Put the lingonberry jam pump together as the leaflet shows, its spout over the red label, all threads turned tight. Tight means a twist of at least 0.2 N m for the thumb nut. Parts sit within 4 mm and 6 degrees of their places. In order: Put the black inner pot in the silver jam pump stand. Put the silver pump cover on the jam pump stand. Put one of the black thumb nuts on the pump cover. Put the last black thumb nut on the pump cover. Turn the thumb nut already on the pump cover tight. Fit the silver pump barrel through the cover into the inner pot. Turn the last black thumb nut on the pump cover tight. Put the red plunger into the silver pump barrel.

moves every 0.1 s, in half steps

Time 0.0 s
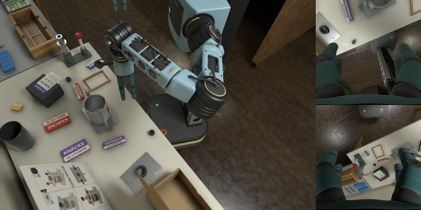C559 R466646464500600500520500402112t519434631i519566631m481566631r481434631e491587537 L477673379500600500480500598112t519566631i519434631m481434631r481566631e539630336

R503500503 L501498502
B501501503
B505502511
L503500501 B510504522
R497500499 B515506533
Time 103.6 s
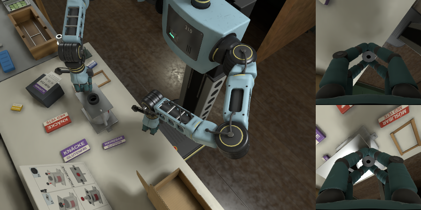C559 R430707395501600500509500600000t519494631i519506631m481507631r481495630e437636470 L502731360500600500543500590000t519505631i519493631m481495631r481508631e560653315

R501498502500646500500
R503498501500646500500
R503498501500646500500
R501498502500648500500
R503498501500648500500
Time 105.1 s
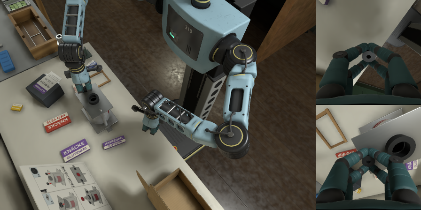C559 R430708395500600500523500403000t519494631i519506631m481507631r481495630e438630468 L502731360500600500543500590000t519505631i519493631m481495631r481508631e560653315

Rt500505498i500494497m500495498r500505498
hold
hold
R503498501500494500500t499504498i500495498m500496498r500504498
R503498501500482500500t499499499i500500499m500500499r500499499
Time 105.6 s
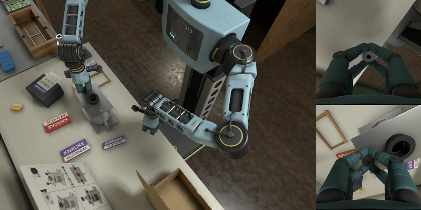C559 R430708395501600500523500403000t519494631i519506631m481508631r481494631e438630468 L502731360500600500543500590000t519505631i519493631m481495631r481508631e560653315

R503498501500444500500t500493499i500506500m500505500r500493500
R503498501500404500500t500492500i500508500m500507500r500491500e499506498
R501498502498374501500t500492500m500507500r500491500
R501500504500360500500i500505500m500505500
R501500504500356500500t500499500i500502500m500502500r500498500
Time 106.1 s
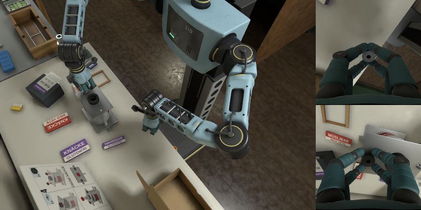C559 R430707395501600500582499443013t519485631i519514631m481515631r481485630e438632469 L502731360500600500543500590000t519505631i519493631m481495631r481508631e560653315

R503500501500354500500
R503500501500354500500e499506498
R503498501498354501500
R503498501498354501500
R501498502500354500500
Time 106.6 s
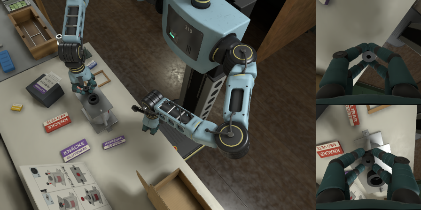C559 R430707395501600500591499542013t519486631i519514631m481515631r481485631e438634469 L502731360500600500543500590000t519505631i519493631m481495631r481508631e560653315

R501500502500354500500
R501500502500354500500
R501498502498354501500
R503498501498354501500e499504498
R503498501498354501500
